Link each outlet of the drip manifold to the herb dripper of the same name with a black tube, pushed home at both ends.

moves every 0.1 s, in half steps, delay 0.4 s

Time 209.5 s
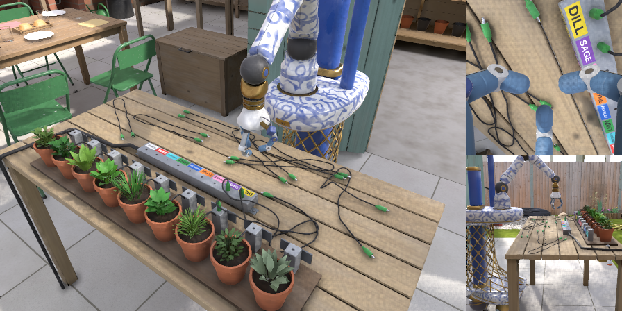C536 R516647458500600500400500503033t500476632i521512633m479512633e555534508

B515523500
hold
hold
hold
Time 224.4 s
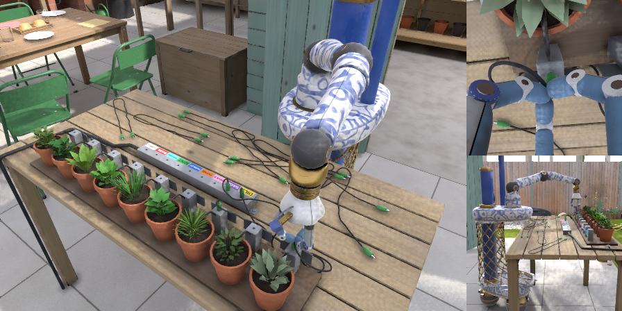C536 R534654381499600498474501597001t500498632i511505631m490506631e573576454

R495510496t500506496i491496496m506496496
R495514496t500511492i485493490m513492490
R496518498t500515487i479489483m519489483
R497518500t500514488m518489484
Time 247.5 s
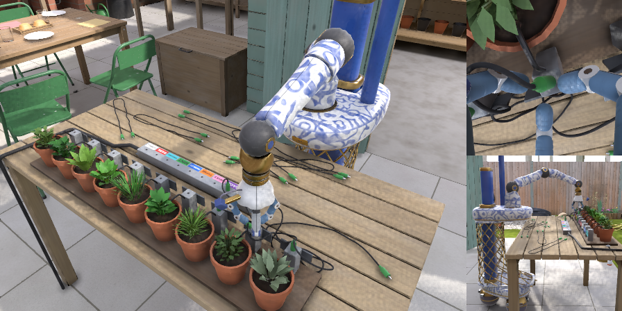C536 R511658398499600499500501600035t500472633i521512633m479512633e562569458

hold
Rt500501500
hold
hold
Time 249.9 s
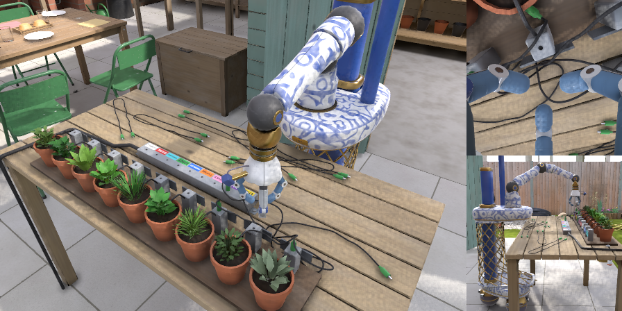C536 R515646403499600499500501600033t500476633i521512633m479512633e567558463

R516510474500486500500t500500499i499499499m501499499
R518516470500478500500t500506496i490494493m510494493
R519520469503472500500t500501500i499499500m501499500
R519522472503470500500t500504498i493496496m507496496
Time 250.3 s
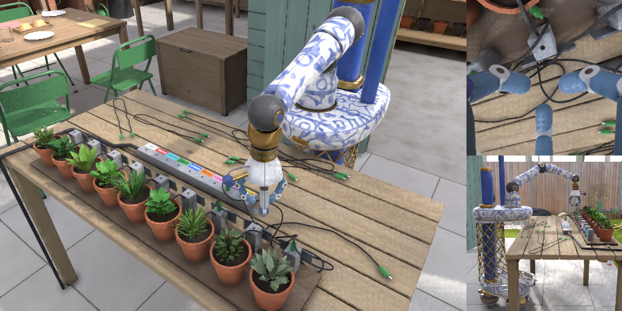C536 R516646402499600499498501600026t500480633i518511633m482511633e567559462

R516528474500468500500t500510495i486492491m513492491
R512530479499470498500t500499501i503502502m497502502
R508524487499480498500t500496503
R503516493500490500500
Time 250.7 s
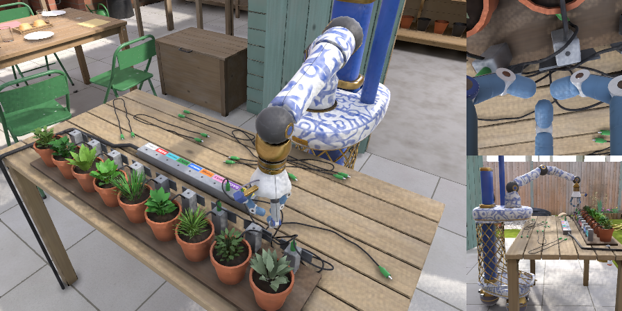C536 R520650395499600500478499598017t500482631i514508631m487508630e566565459

hold
hold
R501500502
hold
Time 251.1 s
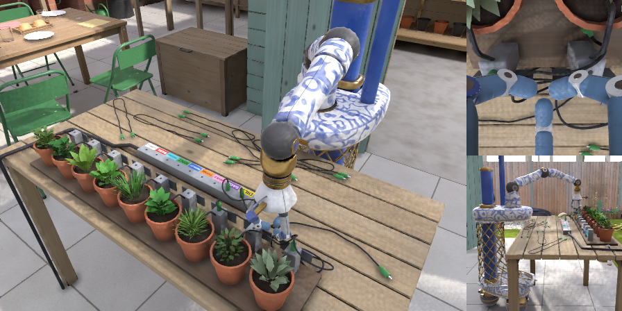C536 R522656392500600500463500593019t500482632i515508632m485508632e565569457

hold
R495498503500502500500
R487498507500506503500
R483500510500516507500
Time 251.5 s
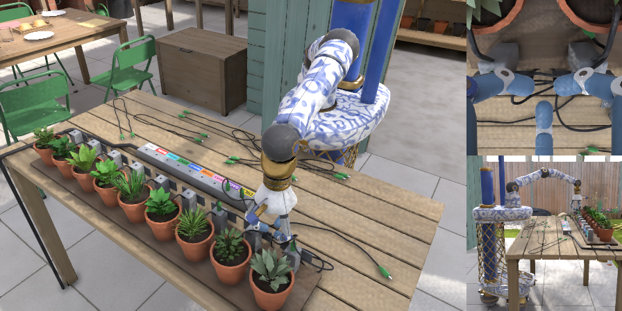C536 R522656392500600500463500593022t500481632i516509632m484509632e565569457

R481500511501526512500
R481502511500532514500
R485504510500534517500
R489506508498536518500e537510493
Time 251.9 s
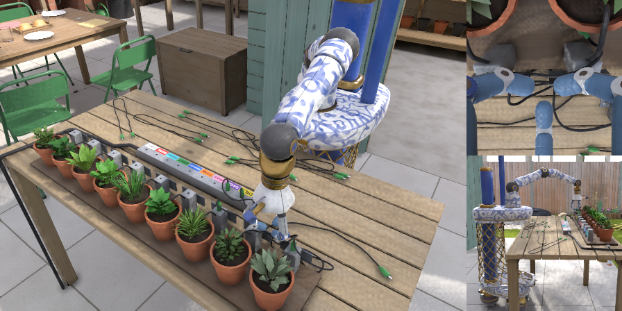C536 R520656393498600500466499594022t500481632i516509632m484509632e565568458

R490506507497536517500e537514493
R492512506496534515500
R492518506496530515500
R495518503498518511500
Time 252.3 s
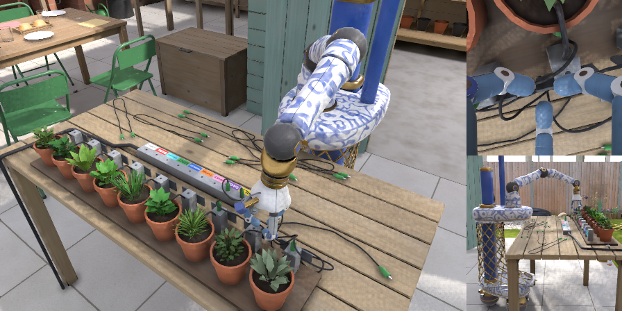C536 R516656395487599502490497599022t500481632i516509632m484509632e569568457

R498514501
R498506501500502500500
hold
hold
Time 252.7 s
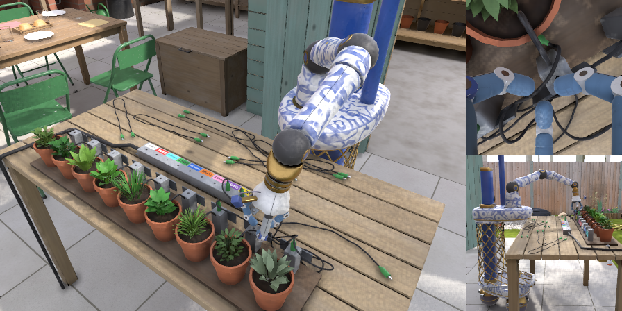C536 R514659397477597504514500599022t500481632i516509632m484509632e576572456

R500502500
R500506500
R500510500
R500510500
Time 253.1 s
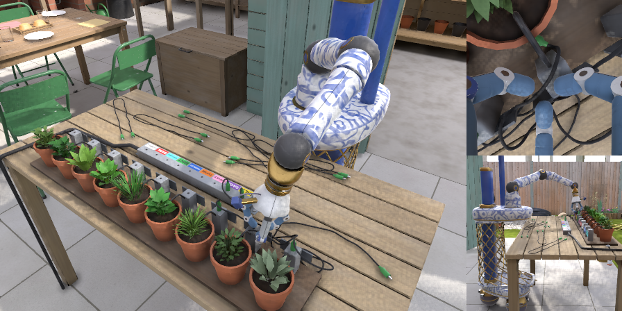C536 R514661397476597504516500599022t500481632i516509632m484509632e577573455

R500506500
R500498500
hold
hold
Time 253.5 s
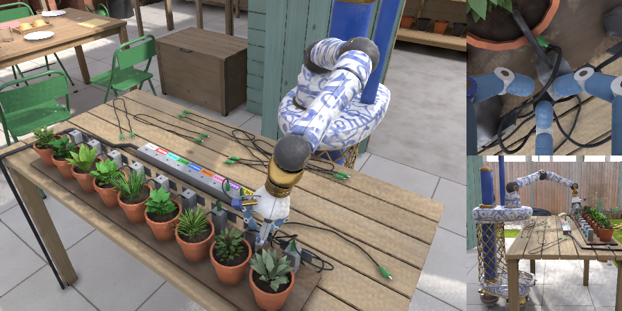C536 R514662397476597504516500599022t500481632i516509632m484509632e577574455

hold
hold
hold
R500502500
hold
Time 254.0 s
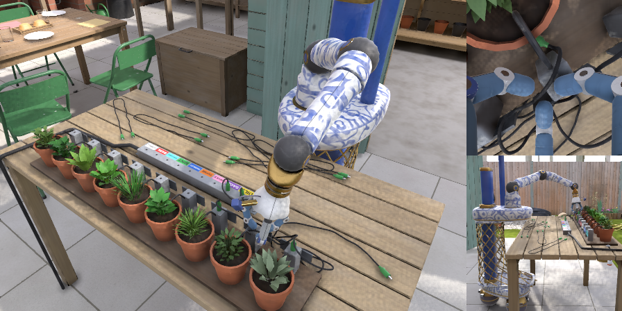C536 R514662397476597504516500599022t500481632i517509632m484509632e577574455

R500502500
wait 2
Rt500505500i496498500m504498500
hold
Rt500505500m504498500
Rt500504500i501500501m504498500
Rt500504500m504498500
Rt500504500m504497500
Rt500504500m504497500
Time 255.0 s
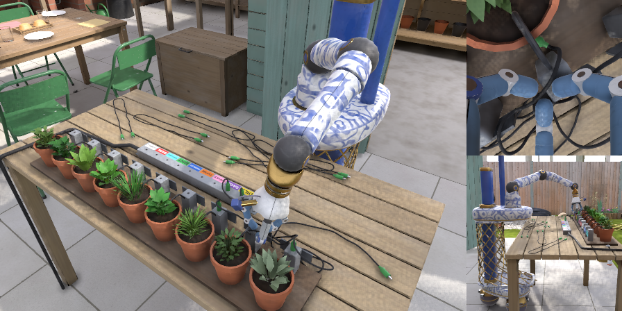C536 R514662397476597504516500599016t500485632i515508632m487508632e577574455

Rt500505500m504497500
Rt500505500m505497500
Rt500506499m505497499
Rt500507499m506497499
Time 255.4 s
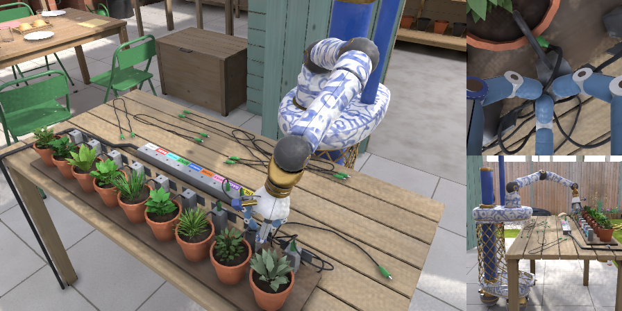C536 R514662397476597504516500599010t500489633i515509632m491505633e577574455

Rt500503498m503498498
Rt500505496i495497498m507496495
Rt500507494i492496496m510493492
Rt500509494i491495495m511493491
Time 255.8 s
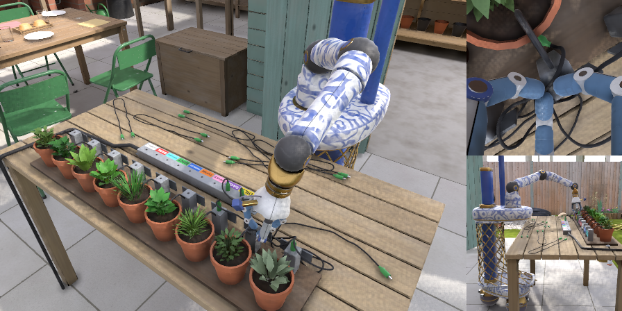C536 R514662396476597504516500599008t500492635i516509633m492505635e577574455

hold
R497498502
R495492503i496498497
R492482506
